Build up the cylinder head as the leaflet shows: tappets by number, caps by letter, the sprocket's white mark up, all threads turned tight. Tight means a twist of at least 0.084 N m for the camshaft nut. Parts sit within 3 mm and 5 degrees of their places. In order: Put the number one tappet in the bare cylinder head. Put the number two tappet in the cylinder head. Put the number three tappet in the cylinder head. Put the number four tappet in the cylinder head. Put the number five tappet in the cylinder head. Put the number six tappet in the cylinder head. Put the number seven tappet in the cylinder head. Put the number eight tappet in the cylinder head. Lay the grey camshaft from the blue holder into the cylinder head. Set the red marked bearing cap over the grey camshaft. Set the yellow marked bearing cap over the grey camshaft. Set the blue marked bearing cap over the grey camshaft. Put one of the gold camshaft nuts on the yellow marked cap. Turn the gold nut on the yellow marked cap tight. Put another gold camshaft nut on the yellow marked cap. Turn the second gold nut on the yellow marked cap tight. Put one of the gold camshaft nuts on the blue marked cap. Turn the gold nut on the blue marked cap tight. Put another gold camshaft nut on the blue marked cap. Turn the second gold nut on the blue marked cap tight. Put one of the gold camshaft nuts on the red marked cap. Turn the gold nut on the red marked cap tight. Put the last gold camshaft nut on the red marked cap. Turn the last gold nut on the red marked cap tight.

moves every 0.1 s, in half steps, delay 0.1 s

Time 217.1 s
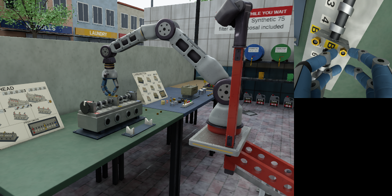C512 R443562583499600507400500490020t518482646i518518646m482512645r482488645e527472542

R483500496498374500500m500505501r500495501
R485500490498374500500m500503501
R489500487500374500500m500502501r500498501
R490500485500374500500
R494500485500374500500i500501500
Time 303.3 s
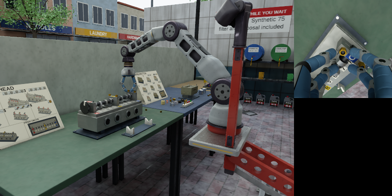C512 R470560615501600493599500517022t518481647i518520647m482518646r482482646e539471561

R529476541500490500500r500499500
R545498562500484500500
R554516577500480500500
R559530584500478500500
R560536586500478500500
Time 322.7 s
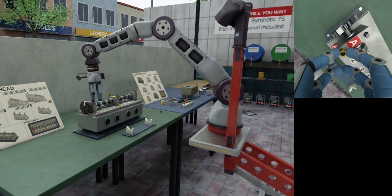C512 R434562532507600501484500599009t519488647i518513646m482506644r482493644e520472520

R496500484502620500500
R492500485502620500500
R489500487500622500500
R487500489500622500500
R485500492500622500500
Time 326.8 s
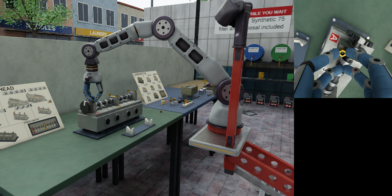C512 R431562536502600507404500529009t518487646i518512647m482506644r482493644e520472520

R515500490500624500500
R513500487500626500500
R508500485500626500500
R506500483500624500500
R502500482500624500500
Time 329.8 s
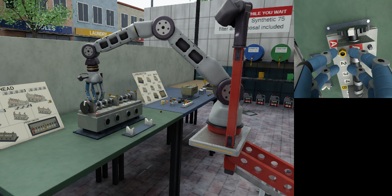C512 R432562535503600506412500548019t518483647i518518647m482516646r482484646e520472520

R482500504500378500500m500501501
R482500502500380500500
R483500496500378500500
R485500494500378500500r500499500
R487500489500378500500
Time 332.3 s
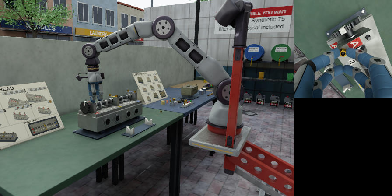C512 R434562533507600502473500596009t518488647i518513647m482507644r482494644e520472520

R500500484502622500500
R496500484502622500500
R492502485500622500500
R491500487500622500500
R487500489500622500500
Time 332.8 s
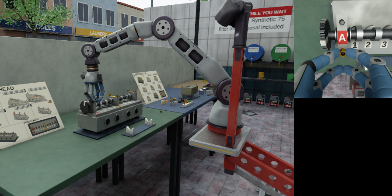C512 R433562529505600495570500571009t518488647i518513647m482507644r482494644e520472520

R485500492500620500500
R485500494500614500500
R490500497500576500500
hold
hold
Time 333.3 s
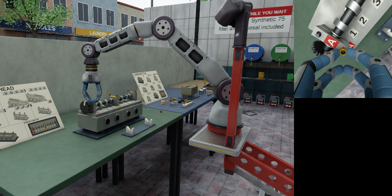C512 R430562527500600493600500504009t517488647i518513647m482507644r482494644e520472520

hold
R507502505500454500500t501504498i500495498m500498499r500502499
R515502508500408500500t501500500i500499500m500499500r500501500
R517502512500380500500t500499500i500501500m500501500r500499500
R516500514500376500500t499499500m500501500r500499500
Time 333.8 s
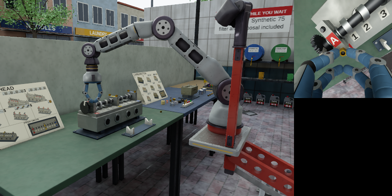C512 R432562528503600494586500551012t518486648i518514647m482507644r482493644e520472521

R512500515500376500500t499500500i500501500m500501500r500499500
R510500515500378500500t499500500i500502500m500502500r500498500
R506500515500378500500t500496499i500505500m500505500r500495500
R504500516500378500500t501496499i500503500m500506501r500493501
R500500516500378500500t501497499m500506502r500493502
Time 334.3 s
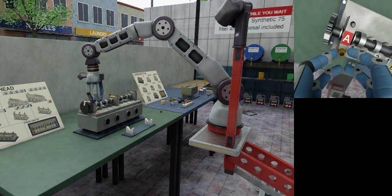C512 R434562532507600500498500600019t517482647i518517647m482512644r482489645e520472521

R496500517500380500500t501500500m500505502r500495502
R492500515500380500500r500497501
R487500511498378500500m500503501r500498501
R481500506498376500500i500497499
R476500499498376502500
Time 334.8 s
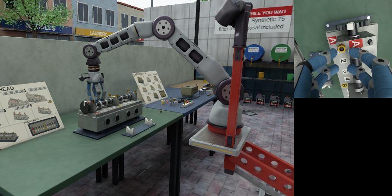C512 R433562539505600507413501549021t518482647i518518647m482517647r482483647e520472522

R474500487498376502500i500498499
R476500478496376500500
R483500496498378500500i500501500
R486500498498378500500
R487500491500378500500
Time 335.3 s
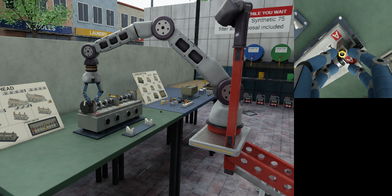C512 R427562535497600506414500448019t518482647i518517646m482517647r482483647e520472520

R487500489500386500500t500503499i500499500m500498500r500502500
R493498491500424500500t500506499i500495500m500495500r500506500
hold
R500500500t500505500i500495500m500495500r500505500
Rt500501500i500498499m500498499r500502499
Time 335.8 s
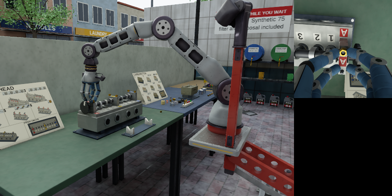C512 R426562534494600504454500411011t518487647i518514647m482513647r482488647e520472520

Rt500503498i500493497m500494497r500506497
R500502502500508500500t500505497i500489496m500492496r500509496
R505500506500546500500i500490496
R509500509500588500500t500506498i500490496m500495498
R513500511500614500500r500504498
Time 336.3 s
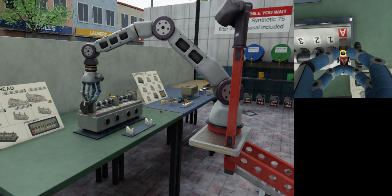C512 R426562535495600505430500429009t518488646i518513646m482507644r482494644e520472520

R515500508500620500500
R517500506500622500500
R516500502502622500500
R516500498502622500500
R515500494502622500500
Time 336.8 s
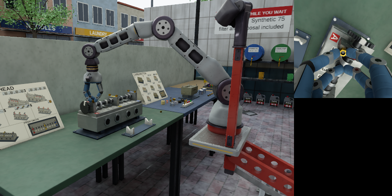C512 R431562536502600507403500525009t518488646i518513646m482507644r482494644e520472520

R515500492500622500500
R513500491500622500500
R509500487500622500500
R506500485500622500500
R502500484502622500500
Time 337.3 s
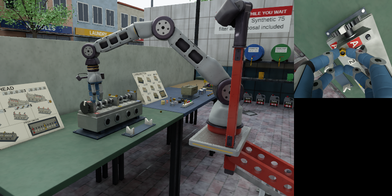C512 R434562533507600502473500596009t518488646i518512646m482507644r482494644e520472520

R500500484502622500500
R496500484502622500500
R493500487500622500500
R489500487500622500500
R487500489500622500500
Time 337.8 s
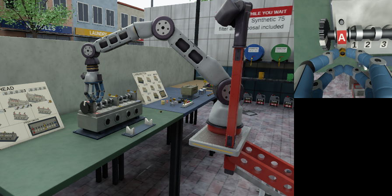C512 R433562529505600495570500571009t518487646i518512646m482507644r482494644e520473520

R485500494502622500500i500492498
R485500496502614500500
R490500499500574500500
R496502502500532502500i500491496
R498502504
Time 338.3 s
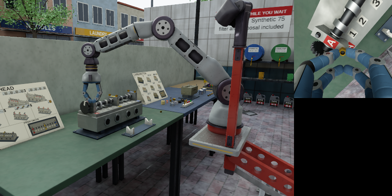C512 R430562527500600493600500504009t517488646i518512646m482507644r482494644e520472521

hold
hold
R506500501500452500500t500503499i500495498m500498499r500502499
R513500505500406500500t500499500i500499500m500499500r500501500
R515500506500378500500i500501500m500501500r500499500
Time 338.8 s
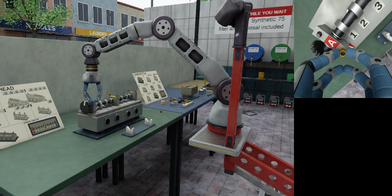C512 R431562528502600493595500533010t518487646i518513646m482507644r482494644e520472521

R515500510500376500500t500499500m500501500
R511500511500376498500t500499500i500501500m500501500r500499500
R509500513500384500500t501500500m500503502r500497502
R505502510500424500500t501503499i500498499r500498501
R503498506500468500500t501506498i500492497m500497499r500503499
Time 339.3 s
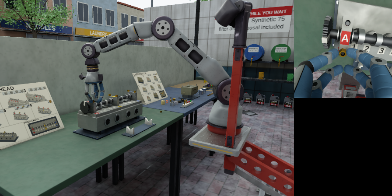C512 R434562531506600498528500596013t518485647i518514646m482510646r482491646e520472520

R500500500t500508497i500489496m500493497r500508497
Ri500491497r500507497
Rm500495498
R500500500500508500500i500491497
R497500494500548500500
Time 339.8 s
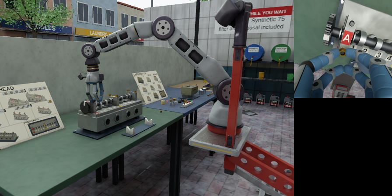C512 R434562531507600498527500596009t518487646i518512646m482508644r482495644e520472520

R493500489500590500500
R491500487500616500500
R487500487500622500500
R485500492502624500500
R483500494502616500500
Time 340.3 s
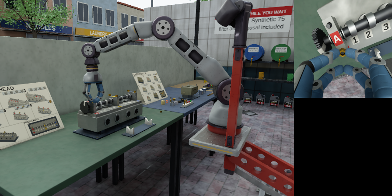C512 R431562528503600494593500537009t518487646i518512646m482508644r482495644e520473520

R490500497500576500500
hold
R500500500500506500500
hold
hold
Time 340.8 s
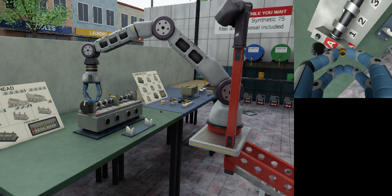C512 R430562527500600493600500504009t518487646i518512646m482508644r482495644e520472520

hold
R506500501500454500500t500503499i500495498m500498499r500502499
R512500503500408500500t499500500i500499500m500499500r500501500
R515500506498380500500t500499500i500501500m500501500r500499500
R513500509498380500500m500501500
R511500513500380500500t500499500i500501500m500501500r500499500
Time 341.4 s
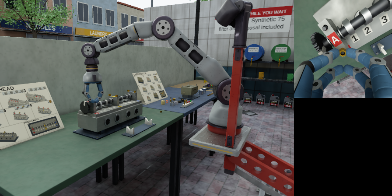C512 R432562528504600494580500560012t518486646i518514647m482509645r482494645e520473521

R510500515500380500500t500499500m500502500r500498500
R506500515500378500500t500497500i500502500m500503500r500497500
R502500518498378500500
R498500516498380500500m500505501r500493501
R496500517500380500500i500501500r500493501
